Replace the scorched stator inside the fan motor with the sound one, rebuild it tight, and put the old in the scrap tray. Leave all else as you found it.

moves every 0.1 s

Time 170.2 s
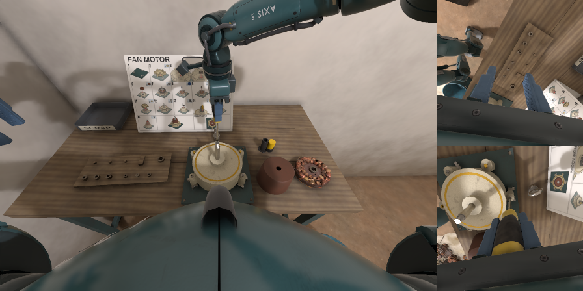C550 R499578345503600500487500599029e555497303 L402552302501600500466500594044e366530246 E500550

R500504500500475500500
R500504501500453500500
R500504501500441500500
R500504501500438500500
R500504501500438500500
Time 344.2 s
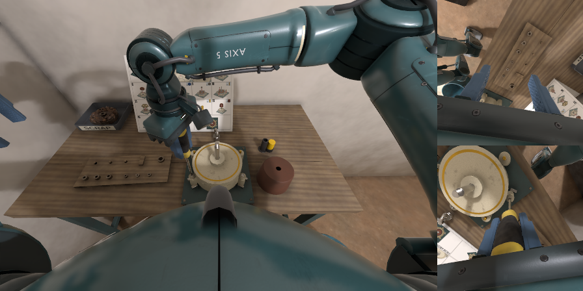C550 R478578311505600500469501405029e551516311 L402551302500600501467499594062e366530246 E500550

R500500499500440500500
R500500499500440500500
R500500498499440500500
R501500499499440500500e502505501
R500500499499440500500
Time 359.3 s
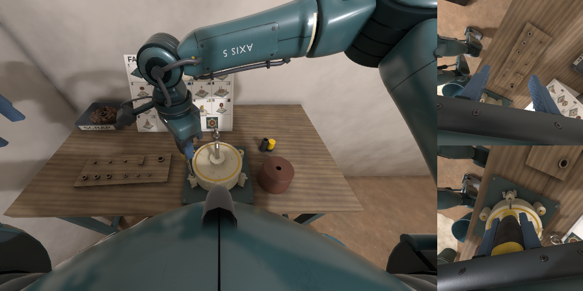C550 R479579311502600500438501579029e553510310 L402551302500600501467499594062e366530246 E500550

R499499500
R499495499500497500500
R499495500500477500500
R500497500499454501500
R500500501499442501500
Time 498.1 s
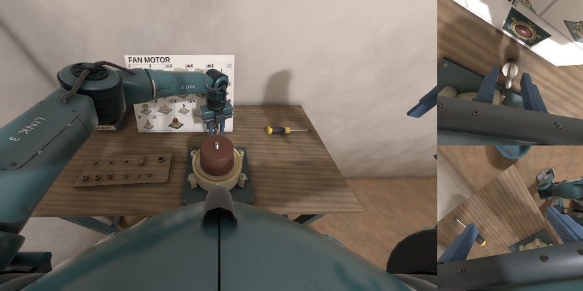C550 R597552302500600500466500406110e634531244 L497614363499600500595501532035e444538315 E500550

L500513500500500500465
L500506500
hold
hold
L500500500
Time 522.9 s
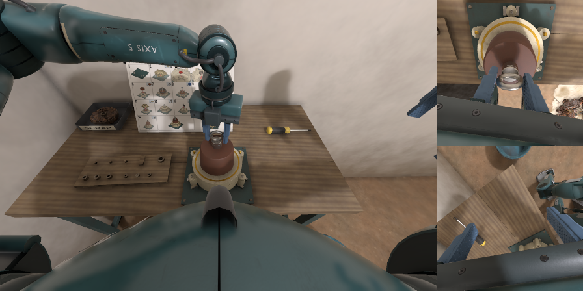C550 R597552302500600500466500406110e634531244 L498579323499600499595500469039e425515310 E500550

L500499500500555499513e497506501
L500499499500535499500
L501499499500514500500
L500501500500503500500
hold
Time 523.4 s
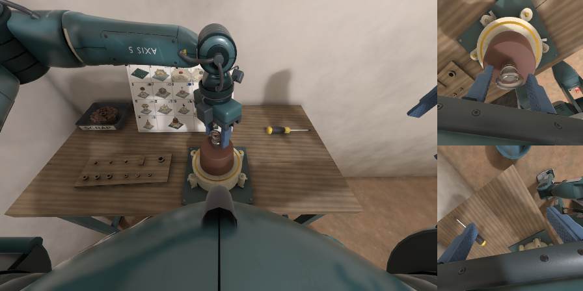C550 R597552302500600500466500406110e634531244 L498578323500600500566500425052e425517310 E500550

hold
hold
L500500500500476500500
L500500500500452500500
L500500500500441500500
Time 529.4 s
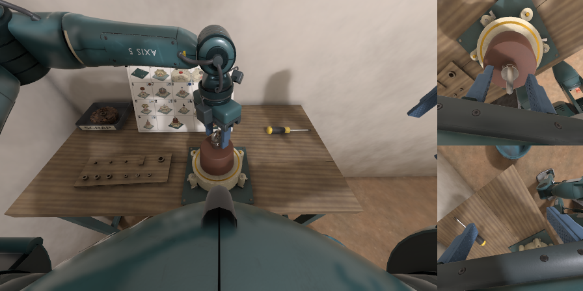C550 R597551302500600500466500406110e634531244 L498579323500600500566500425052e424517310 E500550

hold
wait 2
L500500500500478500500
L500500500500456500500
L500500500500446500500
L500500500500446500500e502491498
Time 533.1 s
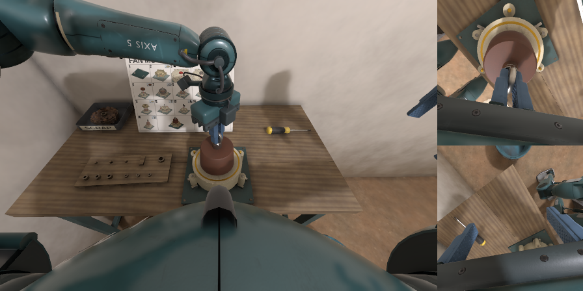C550 R597552302500600500466500406110e634531244 L498579323500600500576500566009e426511309 E500550

L500520501500527500500e499513504
hold
hold
hold
L499521500499513499500
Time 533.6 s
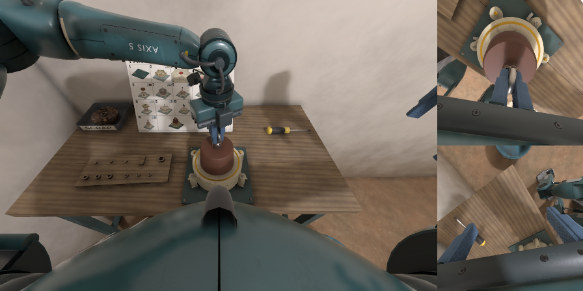C550 R597552302500600500466500406110e634531245 L498580323500600500589500546009e426512309 E500550

L499523500499527499500
L500522500499534499500
L500522500499536500500
L500522500500537500500
L500522500500537499500e499512503
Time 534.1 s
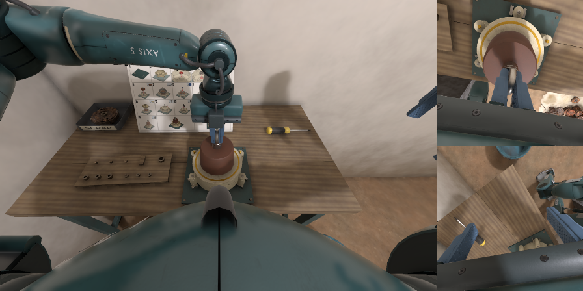C550 R597552302500600500466501406110e634531245 L498580323499600500600501491009e425515310 E500550

L500522501499537499500
L500522501499538500500
L500522500500538500500
L500522500500535500500
L500501502499488500500
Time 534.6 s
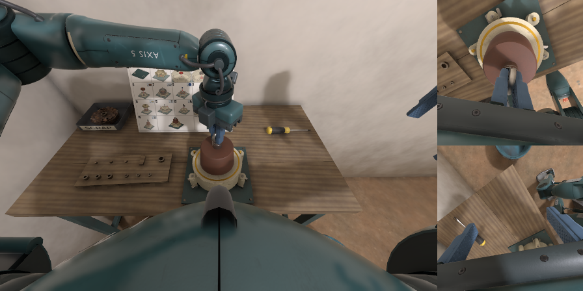C550 R597552302500600500466501406110e634531245 L498580323500600500578501438009e425518311 E500550

hold
hold
hold
R500501500
hold
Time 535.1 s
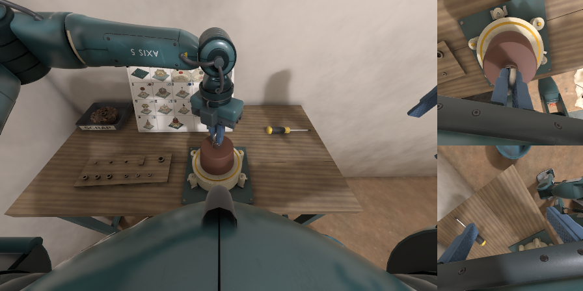C550 R597551302500600500466500406110e634531244 L498580323500600499587500451009e425517310 E500550

L500504501
L500508501
L500513501
L500518501
L500520501501505500500
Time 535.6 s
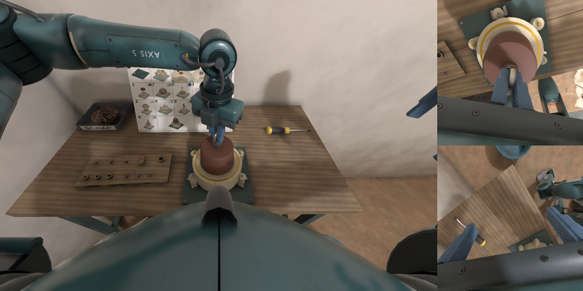C550 R597552302500600500466500406110e634531245 L498580324499600499587500451009e425518311 E500550

L500520501500516500500
L500520502500524500500e499509502
L500520502500527499500e499510502
L500520501500522499500e498511502
L500520501500513499500e499510502
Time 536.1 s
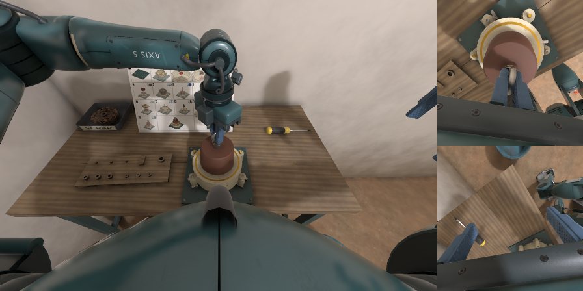C550 R597552302500600500466501406110e634531245 L498580324499600499568500427009e425518311 E500550

hold
hold
L500511501
L500504501500501499531
L501502501
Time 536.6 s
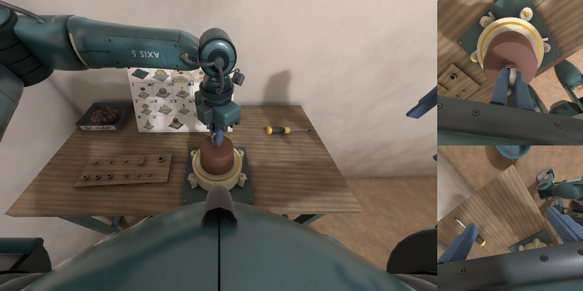C550 R597552302500600500466500406110e634531244 L498580323499600499564500423011e425518310 E500550

hold
L500502500
hold
hold
hold
hold
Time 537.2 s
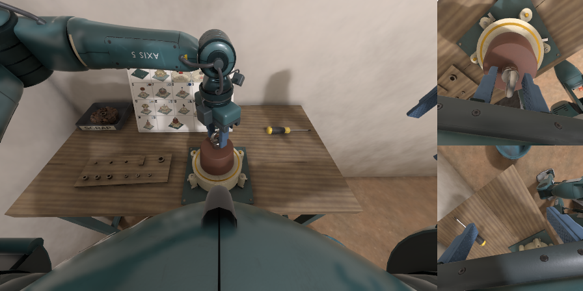C550 R597552302500600500466500406110e634531244 L498580323500600499563500422040e425518310 E500550

L500478500
L498458499500498500500
L485456495501488500500
L470469489500475501500
L458482485500465500500e461484479
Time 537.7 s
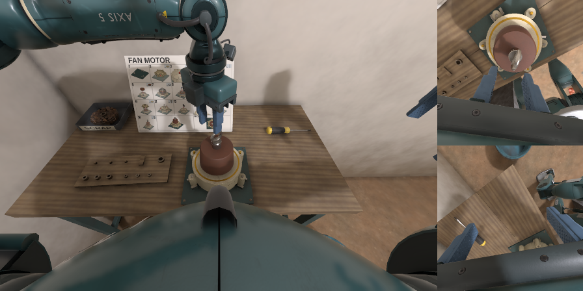C550 R597552302500600500466500406110e634531244 L492565321500600500576500435040e419511306 E500550

L452490483500460500500e455488475
L449494482500458500500e453493471
L449494482499457500500e454496468
L449494484499457500500
L448493485500458501500
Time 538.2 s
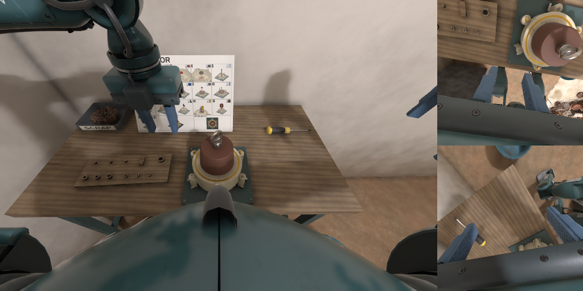C550 R597552302500600500466500406110e634531244 L469560313500600500600500496040e394507290 E500550

L447494486500458501500
L447494488500457500500
L447494490499455500500e466513456
L447493491499453501500e470514456
L447493492500453501500
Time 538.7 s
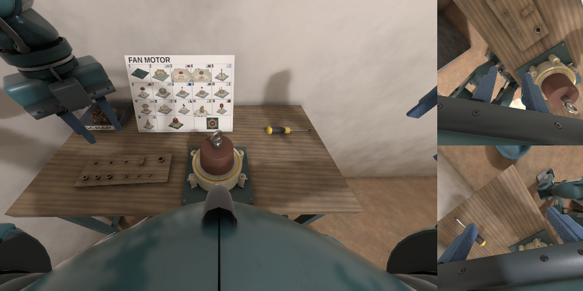C550 R597552302500600500466500406110e634531244 L439556306500600500567500575040e375513268 E500550

L446493494500453501500
L445493495500454501500
L445493496499454501500
L446493497500454501500
L449493497500457501500
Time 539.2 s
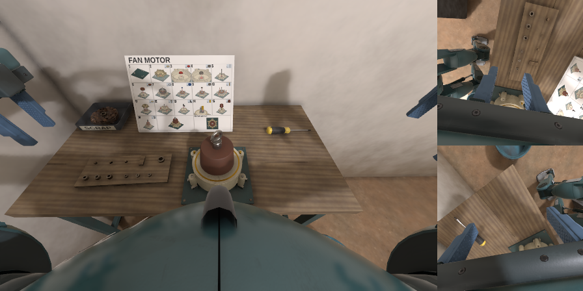C550 R597552302500600500466500406110e634531244 L414553303500600499497501600040e367526250 E500550

L467495498500473501500
hold
L498499501500498501500
L500500501
hold
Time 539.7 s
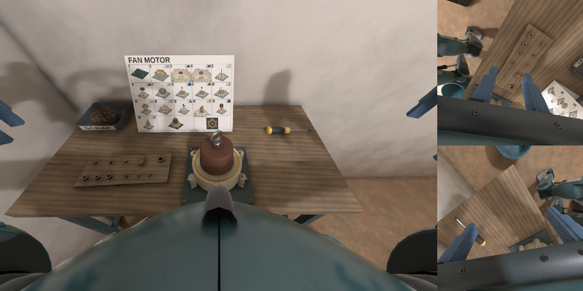C550 R597552302500600500466500406110e634531244 L402552302500600499465501594040e366530246 E500550

L500500500500501500500
hold
L500500500
hold
hold
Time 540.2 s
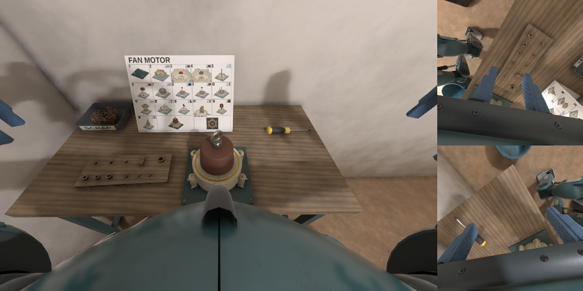C550 R597552302500600500466500406110e634531244 L402552302500600499466501594040e366530246 E500550

hold
hold
hold
hold
hold
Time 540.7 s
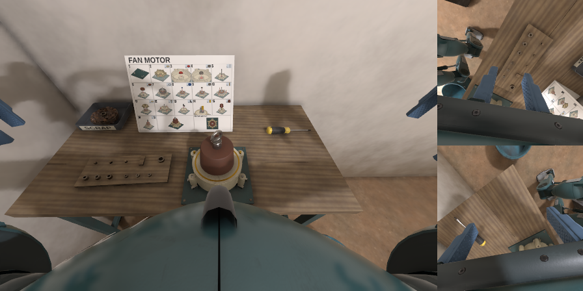C550 R597552302500600500466500406110e634531244 L402552302500600499466501594040e366530246 E500550

done
